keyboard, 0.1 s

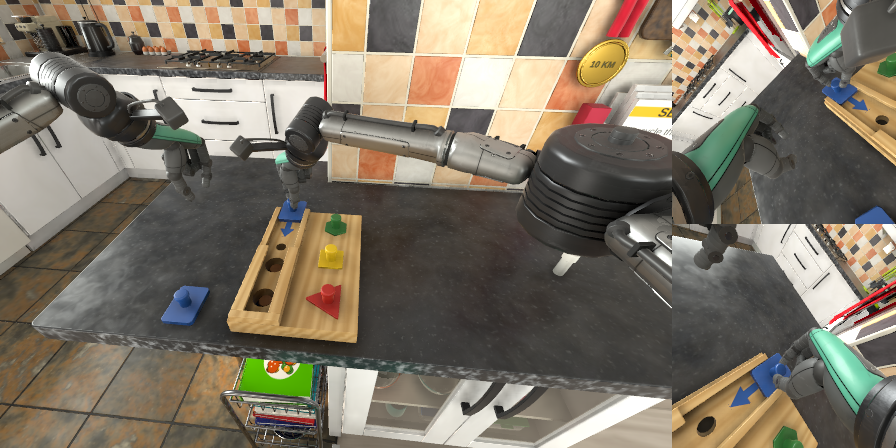R -92 345 500, 0 100 1, -40 -1 92, 7, tips 15 31 124, 15 62 125, 7 45 63, -10 43 56, -22 42 51. L -251 279 438, -1 100 1, -25 1 -97, 17, tips 15 -24 124, 15 -69 125, 7 -43 74, -10 -41 66, -21 -39 59. Base. Camera 414, 1 64 77, 100 -1 0

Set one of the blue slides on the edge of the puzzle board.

R> f1 s4 x7 thumb -1 -5 1 index -1 5 2
